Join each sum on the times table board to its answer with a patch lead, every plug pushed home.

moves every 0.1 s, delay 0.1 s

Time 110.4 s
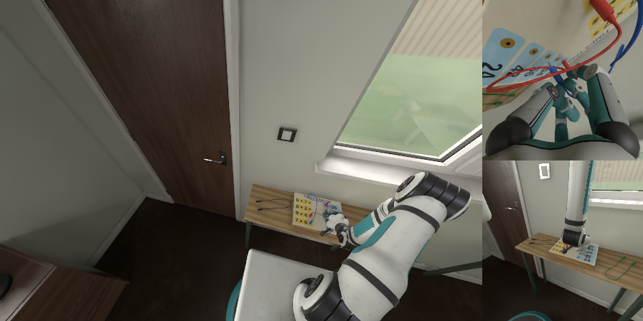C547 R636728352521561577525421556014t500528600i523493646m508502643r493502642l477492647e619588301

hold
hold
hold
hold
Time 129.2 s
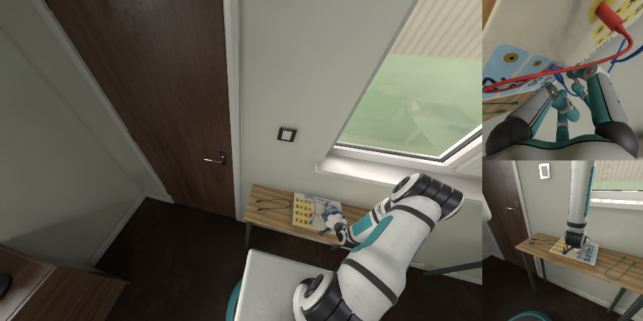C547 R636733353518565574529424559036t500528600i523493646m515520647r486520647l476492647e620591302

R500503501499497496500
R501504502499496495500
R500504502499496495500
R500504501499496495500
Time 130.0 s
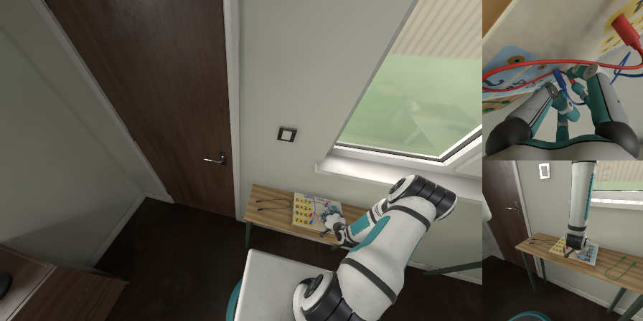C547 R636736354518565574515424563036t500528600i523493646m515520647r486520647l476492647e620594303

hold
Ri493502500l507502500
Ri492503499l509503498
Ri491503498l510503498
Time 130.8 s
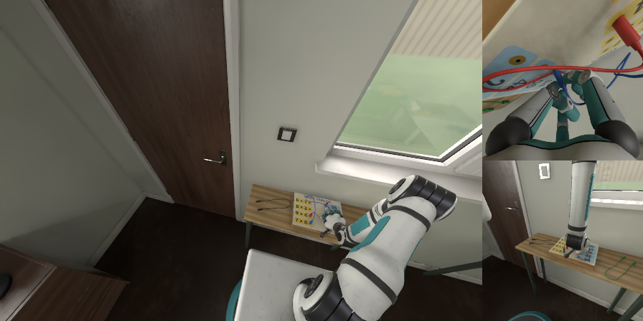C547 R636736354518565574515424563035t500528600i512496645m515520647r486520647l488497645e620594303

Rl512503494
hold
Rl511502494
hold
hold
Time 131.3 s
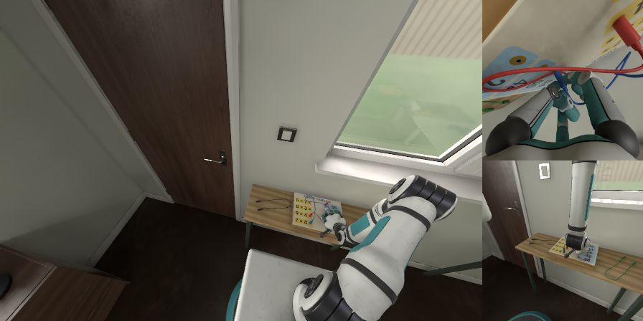C547 R636736354518565574515424563035t500528600i512497645m515520647r486520647l489497645e620594303

R500498500
R500497500
R499496500
R499495500
R500495500
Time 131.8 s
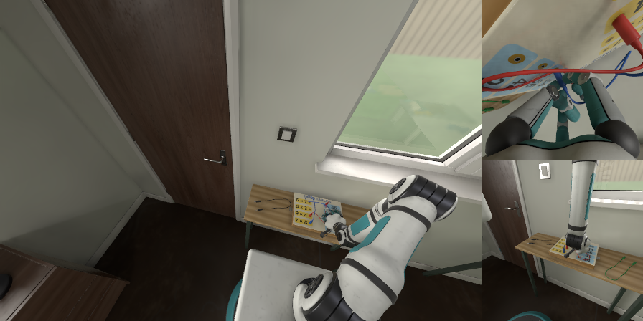C547 R636736354518565574515424563035t500528600i512495645m515520647r486520647l489496645e620593303

R500495500
hold
R499496499
hold
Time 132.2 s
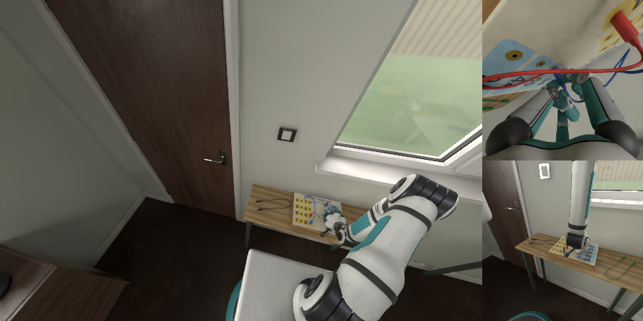C547 R636735354518565574515424563035t500528600i512494646m515520647r486520647l489494646e620593303

hold
hold
Ri487506491l513507491
Ri487507491
hold
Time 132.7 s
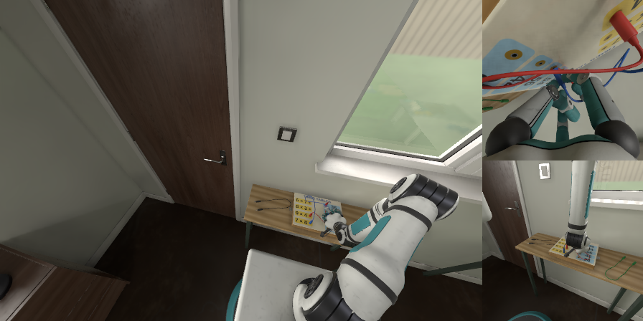C547 R636734354518564574515423563035t500528600i512496645m515520647r486520647l489496645e619592303

Ri487504492l513504492
Ri487502493l513502493
hold
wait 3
R500498499
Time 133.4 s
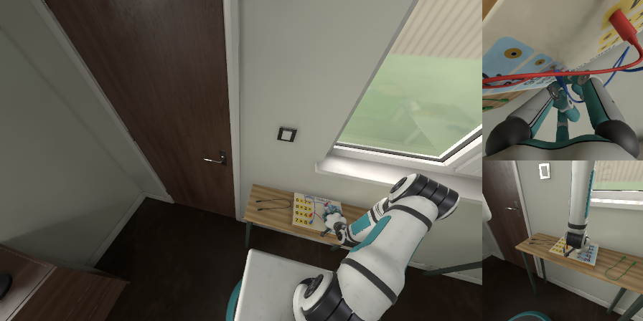C547 R637734354518564574515424563035t500528600i512497645m515520647r486520647l489497645e620592303

R500497499
R499496499
R499496499
hold
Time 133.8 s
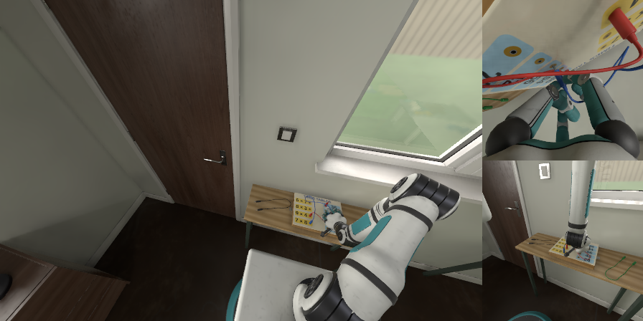C547 R636733354518564574515423563035t500528600i512497645m515520647r486519647l489497645e619591302

hold
R500499499
hold
hold
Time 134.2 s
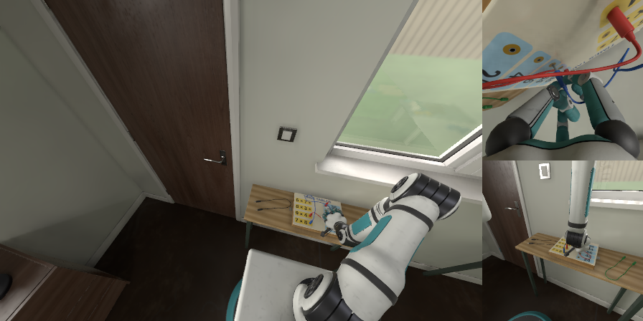C547 R637733354518564574515424563035t500528600i512497645m515520647r486519647l489498645e619591302

R499499499
hold
R499497499
R499495499
R498494497
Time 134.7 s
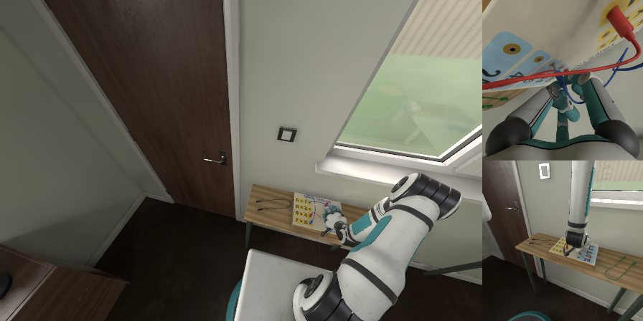C547 R637733354518564574515423563035t500528600i512497645m515520647r486519647l489498645e619590302

R496494494
R494494491
R493495489
R493497490
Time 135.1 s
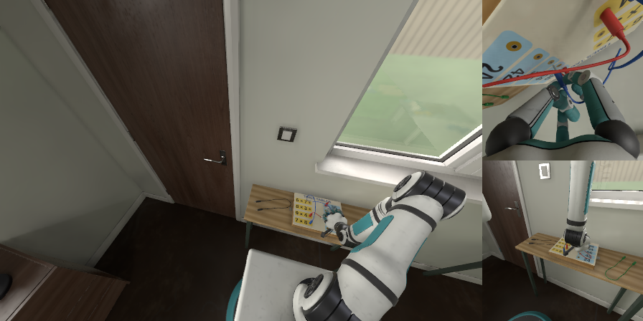C547 R635730352518565574515424563035t500528600i512497645m515520647r486519647l489498645e619588301

R495499492
R497500495
R498500497
hold
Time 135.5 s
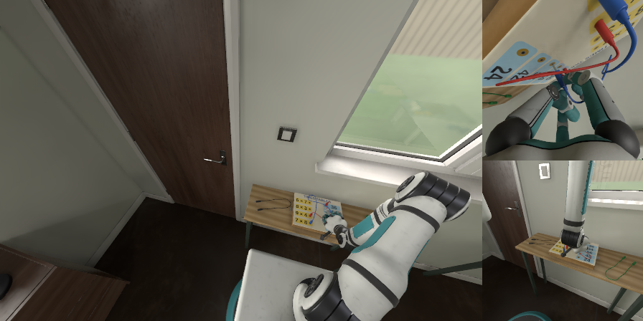C547 R633730349518564574515424563035t500528600i512497645m515520647r486519647l489498645e620588301

hold
hold
R499502499
R499504498
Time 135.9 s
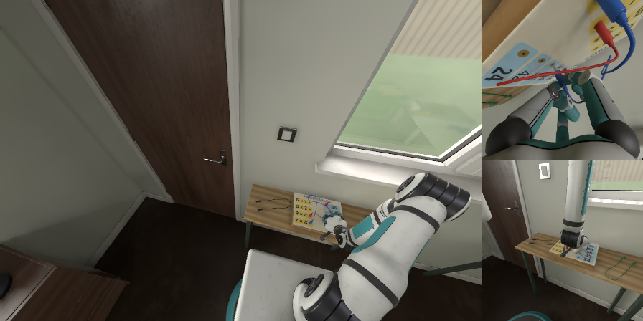C547 R633731349518564574515424563035t500528600i512497645m515520647r486519647l489498645e620589301

R499503498
R499502498
hold
hold
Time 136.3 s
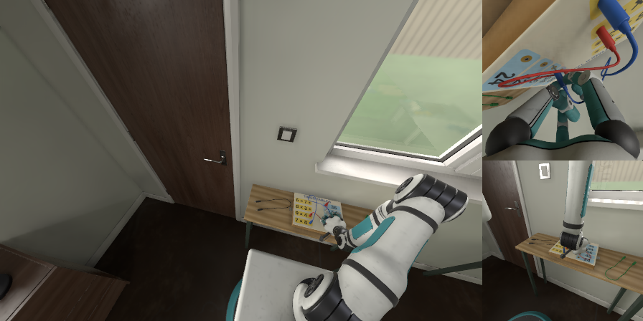C547 R632732348518564574515424563035t500528600i512497645m515520647r486519647l489498645e620590301

hold
R501500501
R502500504
R503500506
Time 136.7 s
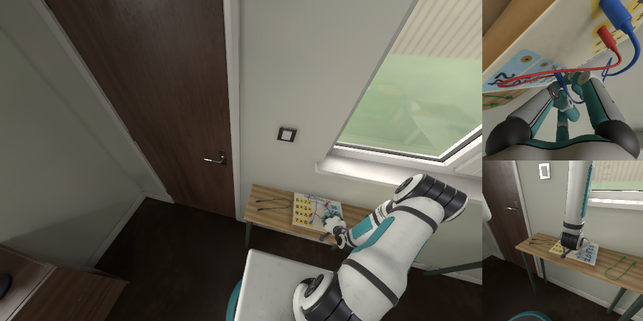C547 R633733349518564574515424563035t500528600i512497645m515520647r486519647l489498645e620590301

R505500507
R506500507
R505499507
R504499506
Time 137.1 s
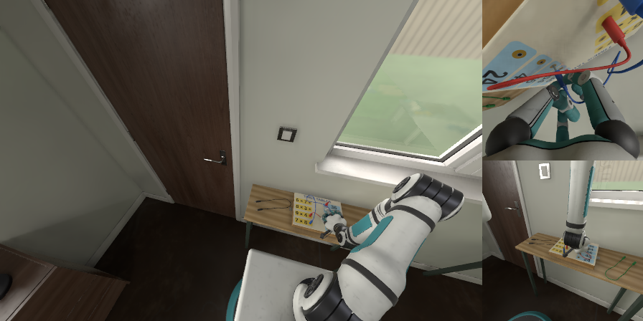C547 R635733353518564574515424563035t500528600i512497645m515520647r486519647l489498645e620591302

R504499505
R502499502
R500499501
hold
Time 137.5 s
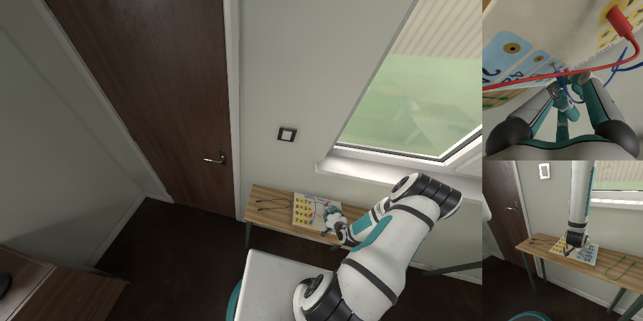C547 R636733354518564574515424563035t500528600i512497645m515520647r486519647l489498645e619591302

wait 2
R500500499
R500501498
R500502498
R500502499
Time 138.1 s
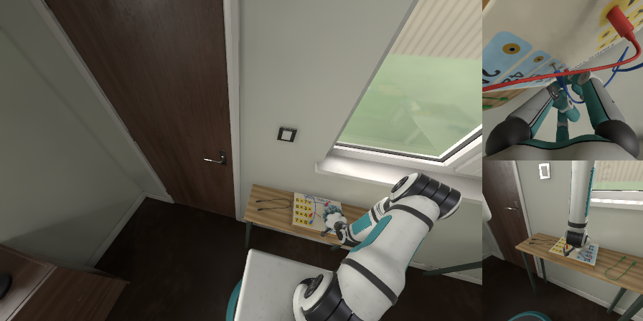C547 R637733354518564574515424563035t500528600i512498645m515520647r486519647l489498645e620591302

R500502499
R500502499
R499502499
R499502499
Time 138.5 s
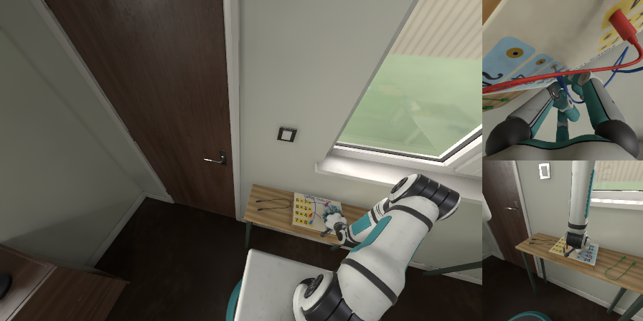C547 R637734354518564574515423563035t500528600i512499645m515520647r486519647l489499645e620592303

hold
hold
hold
R500502499
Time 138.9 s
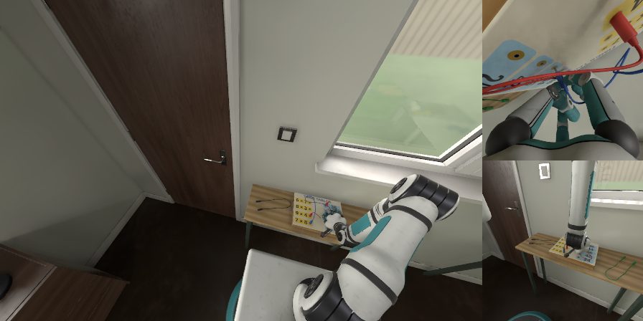C547 R637735354518564574515423563035t500528600i512499645m515520647r486519647l489499645e620593303

R499503498
R499504497
R499505497
R499505498
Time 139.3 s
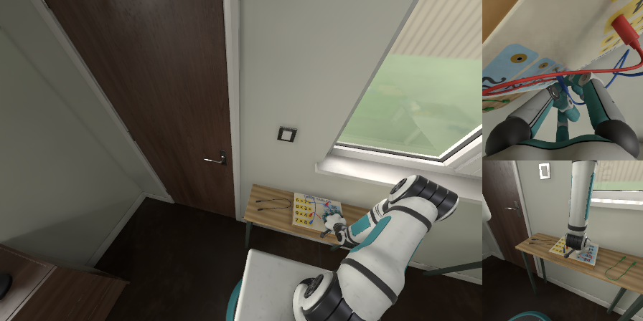C547 R637736354518564574515423563035t500528600i512501644m515520647r486519647l489501645e621594303

R499504498
R499505498
R499505498
hold
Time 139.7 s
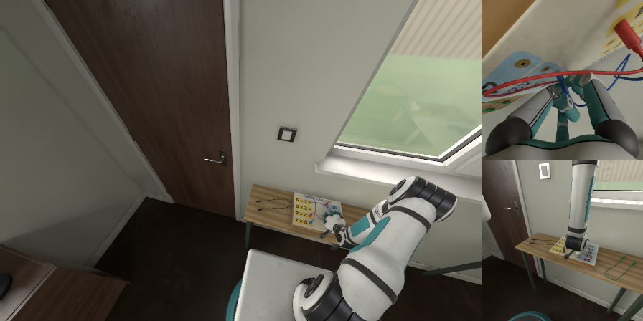C547 R637737353518564575515423562035t500528600i512503644m515520647r486519647l489503644e621595303

hold
hold
R499505498
R499506498
R499507498
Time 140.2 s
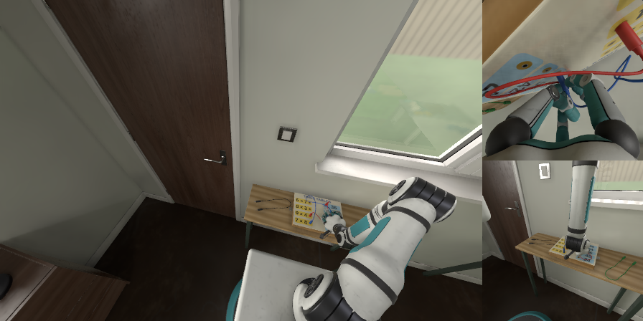C547 R637738353518564575515423562035t500528600i512504643m515520647r486519647l489504644e621596303

R499507499
R499507499
R499505499
hold
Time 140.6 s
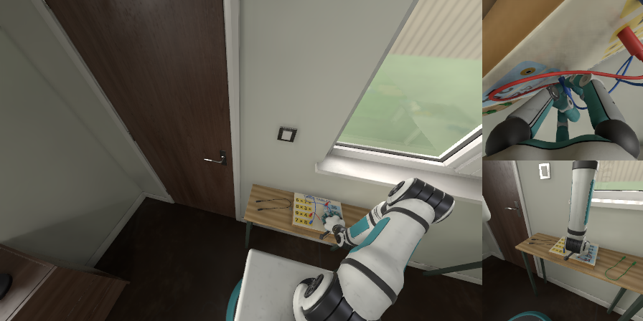C547 R636739353518564575515423562035t500528600i511503643m515520647r486520647l490503644e622597303

hold
hold
hold
R500499501
R500497501
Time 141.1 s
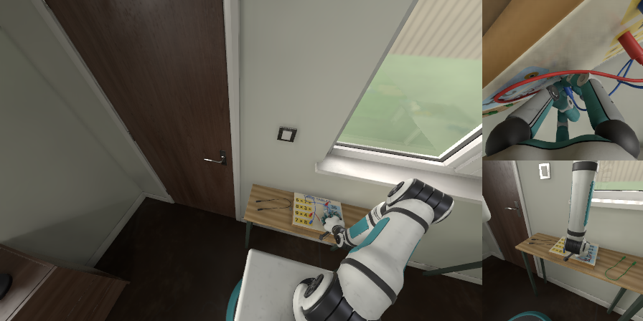C547 R636740352518564574515424563035t500528600i508499643m515520647r486519647l493499643e622598303

hold
hold
hold
Ri507498500m502503500r498504500l493498500
hold
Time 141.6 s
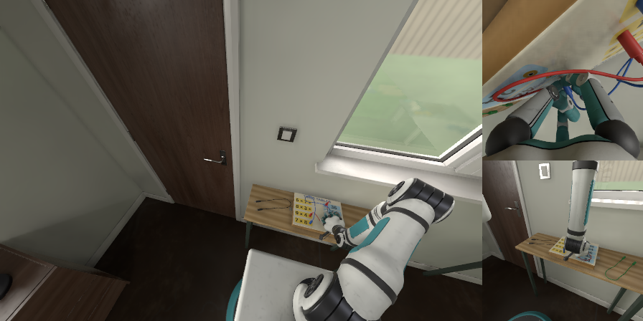C547 R636739352518565574515424563036t500528600i508497643m515520647r485520647l493497643e621597303

Rr498503500
Ri507498500l493498500
Ri509497501l492497501
R500499499i510497503l490497503
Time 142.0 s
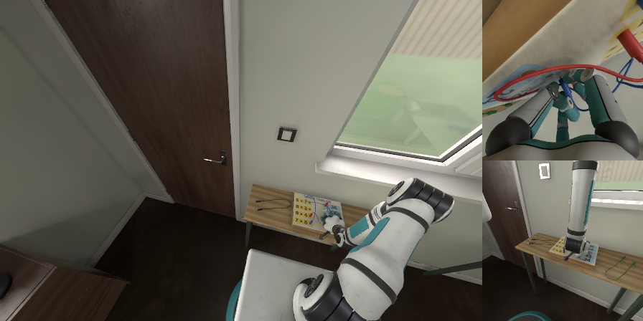C547 R636739352518564574515424563040t500528600i517494642m517523647r484523647l484495643e621597303

Ri507498504
hold
hold
R499495498i501499502l499500501
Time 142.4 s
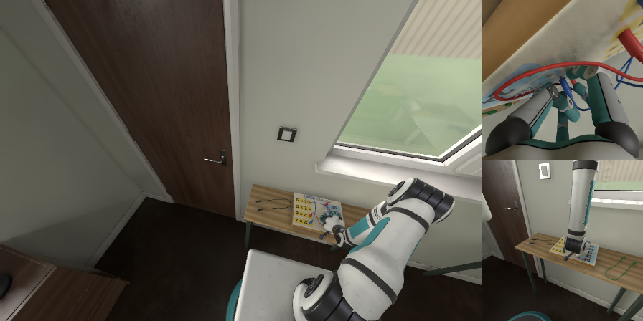C547 R636739352518564574515424563040t500528600i523493646m517523647r484523647l477493646e621597303

R499490497
R498488497
R498490497i499500499
R499494498
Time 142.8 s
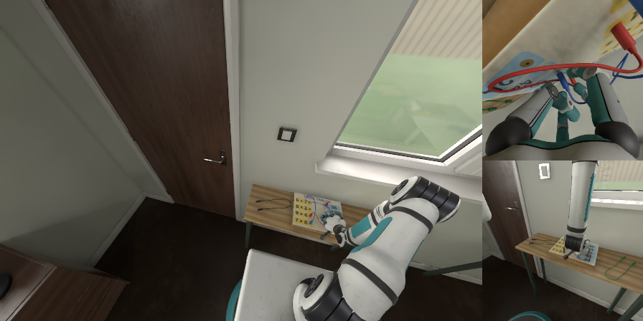C547 R636735351518564574515423563040t500528600i524492647m517523647r483523647l476493646e621593302

R499497498
hold
hold
hold
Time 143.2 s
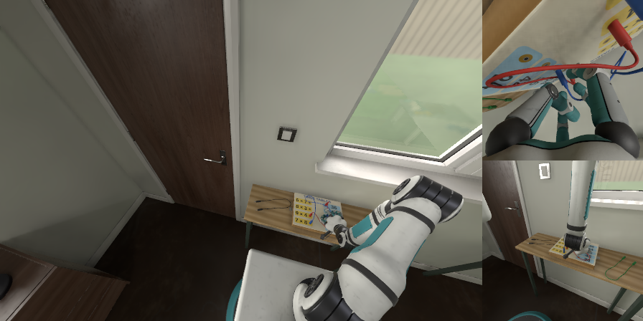C547 R636735351518564574515424563040t500528600i523492646m517523647r483523647l476493646e621592301

hold
R500499500
hold
hold
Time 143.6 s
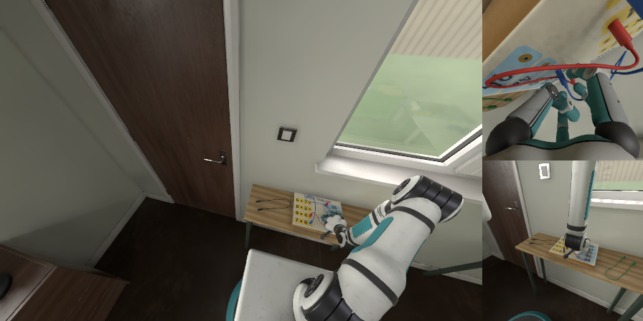C547 R636735351518564574515424563040t500528600i523492646m517523647r483523647l476493646e621592301

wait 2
Rm496494500r504494500
hold
Rm495493499r505493499
Rm494492498r506492498
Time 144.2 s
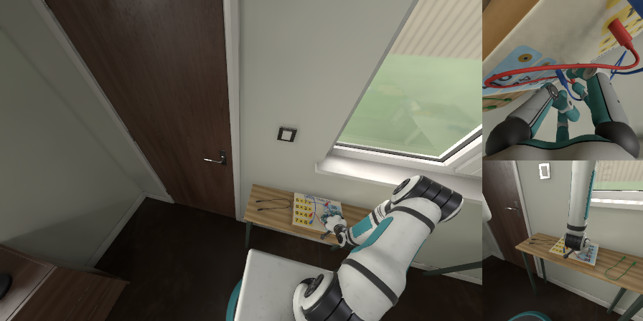C547 R636735351518564574515424563033t500528600i523492646m514518647r486519647l476493646e621592301

Rm494492497r506492497
Rm494492497r506492497
Rm494492496r506491496
Rm493492496r507492496
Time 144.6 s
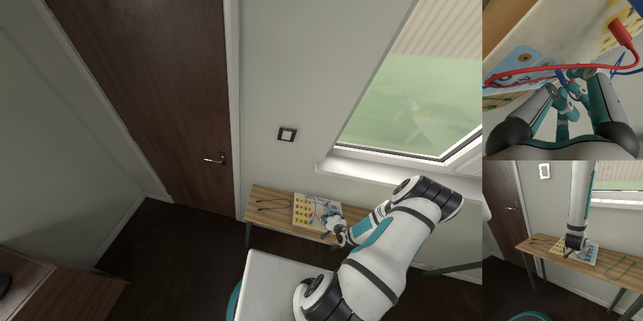C547 R636734351518564574515423563022t500528600i523492646m509511645r491511645l476493646e621592301

Rm491493495r508492495
Rm492494496r508494496
Rm492495496r508495496
hold
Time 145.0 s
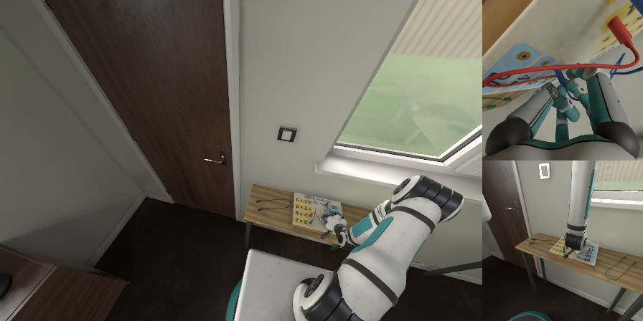C547 R636734352518564575515423562019t500528600i523492646m509509645r491508645l476493646e621592301

R499502498
R499503497
R499505496
R498507495
R498508495
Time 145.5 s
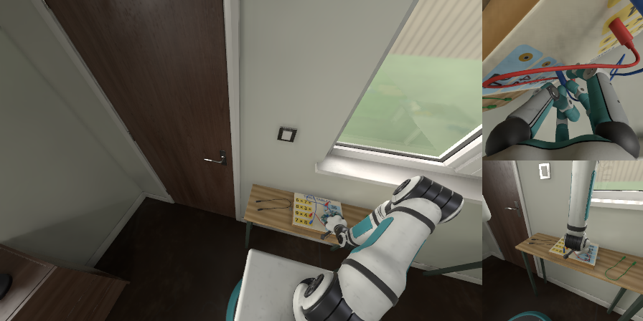C547 R636735351518564575515423562020t500528600i523492646m509510646r491509645l476493646e622593301

R498509495
R498510496
R498510497
R499511497
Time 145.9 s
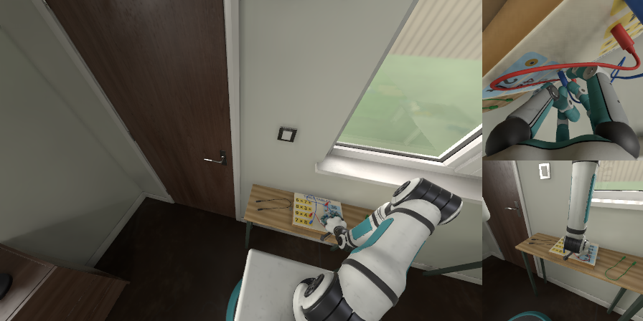C547 R636736351518563576514422561024t500528600i523492646m509514647r491513647l476493646e623595302

R499511497
hold
hold
hold
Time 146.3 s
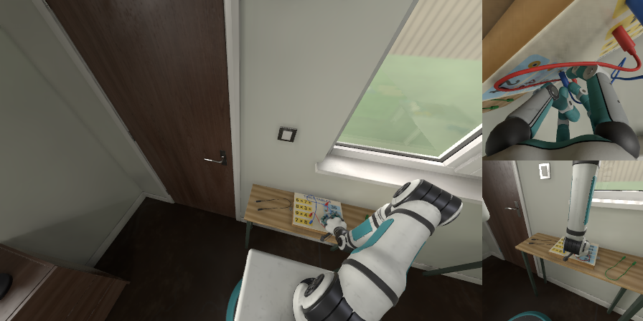C547 R636736350518562576514422561027t500528600i523492646m509516648r492515647l476493646e623595301

R498509499
R497509499
hold
R497509499
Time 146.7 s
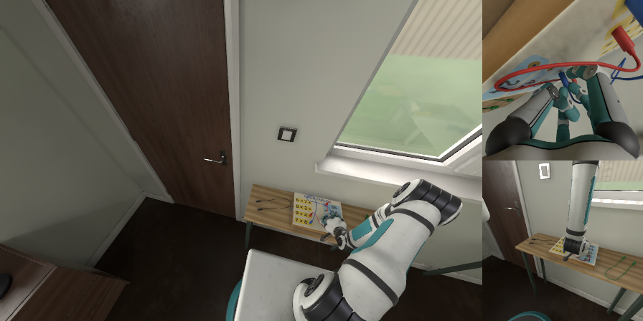C547 R636736350518562576514422561027t500528600i523492646m509516648r492515647l476493646e623595301

R497509498
hold
R497509497
hold
hold
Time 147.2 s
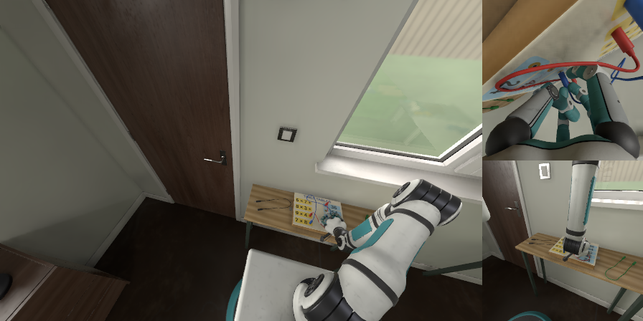C547 R636736350519562576514422561028t500528600i523492646m509517648r491516648l476493646e623596301

hold
R498508499
R498508500
R499508501
R499508501
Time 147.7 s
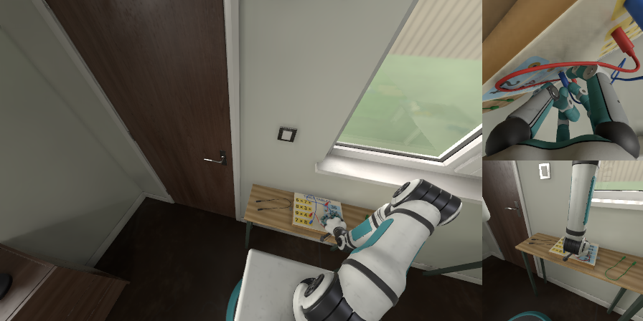C547 R636736350518563576514422561027t500528600i523492646m509517648r491515647l476493646e623596302

R499507501
R499505500
hold
R499506500
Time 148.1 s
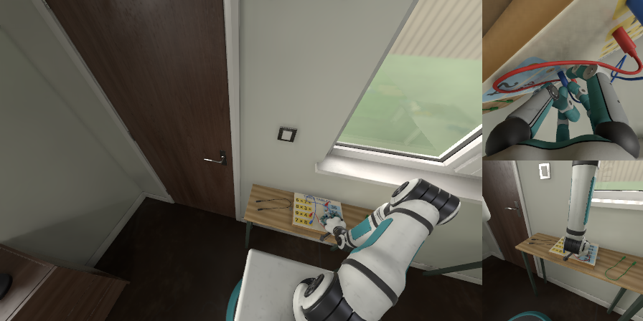C547 R636737351518563575514422561024t500528600i523492646m509514647r492513647l476493646e622596302

hold
hold
hold
R499503500
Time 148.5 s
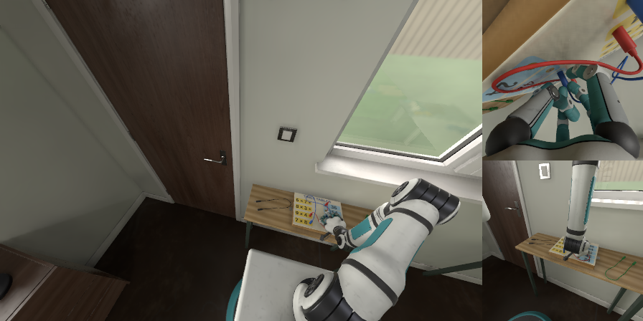C547 R636737351518563575514422561024t500528600i523492646m509514647r492513647l476493646e622596302

R499499501
R499496502
R500494502
Rm492495496r508496496
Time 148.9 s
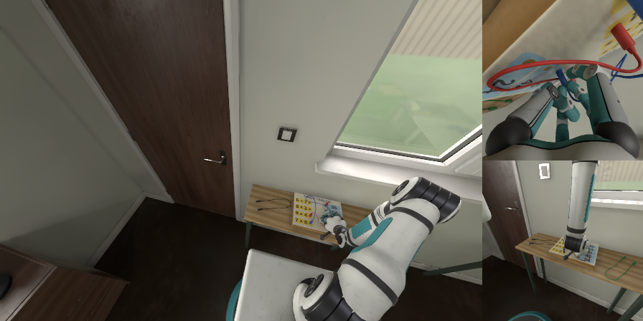C547 R636736351518564575515423562019t500528600i523492646m509509645r491508645l476493646e621593302

Rm493499497r507499497
R499498498m493500498r506501498
hold
Rm504506500r496506500
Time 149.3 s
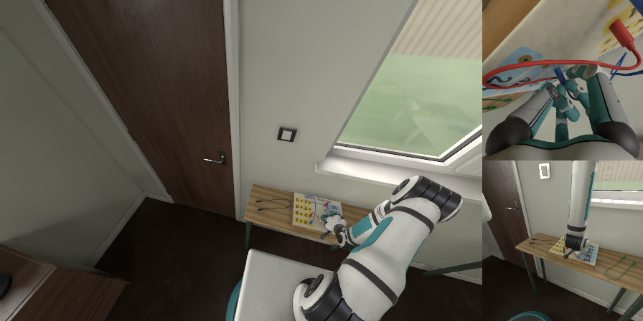C547 R636735351518565574515424563017t500528600i523492646m509507645r492506644l476493646e621593301

Rm505505500
Rm505505500r495505500
Rm505506500r496506500
Rm500504501r498504501
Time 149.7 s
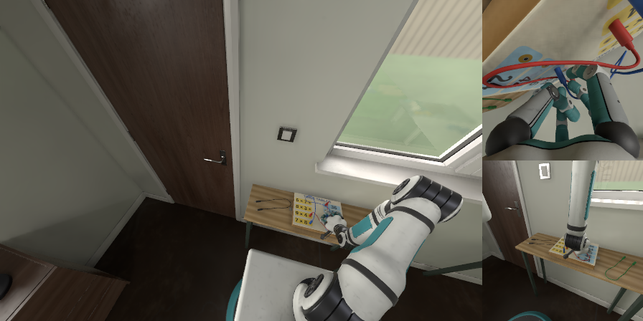C547 R636735351518564574515424563026t500528600i523492646m513512645r488511644l476493646e621593301

Rm498502501r501503502
hold
Rm498499501
Rr501500501
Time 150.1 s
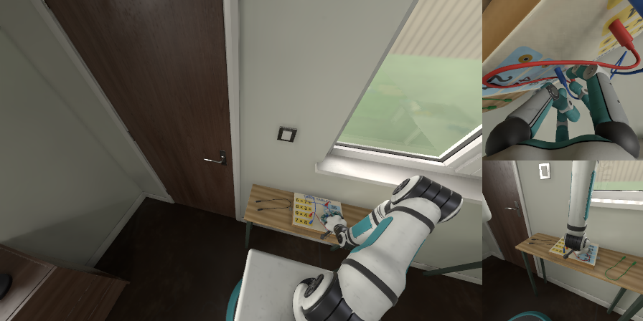C547 R636735351518564574515424563028t500528600i523492646m512515646r488515646l476493646e621593301

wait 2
Rr501499500
hold
R499499499
R499496496
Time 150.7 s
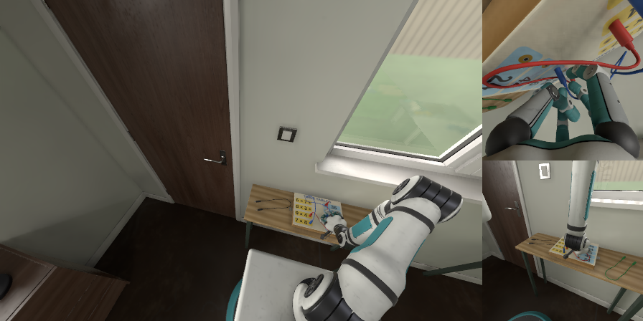C547 R636735351518564574515424563027t500528600i523492646m511514647r489515646l476493646e621593302

R498492492
R497485489
R498480487500500499500
R505478488499498495500
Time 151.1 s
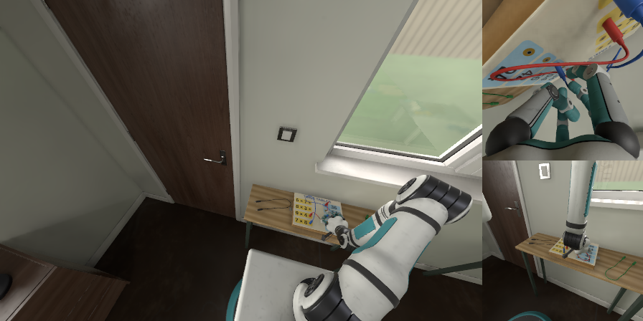C547 R635729347518564574515424563027t500528600i523492646m511514647r489514646l476493646e621587298

R513478490497494489500
R521483494493488481500
R526488497490483475500
R528492499489480472500
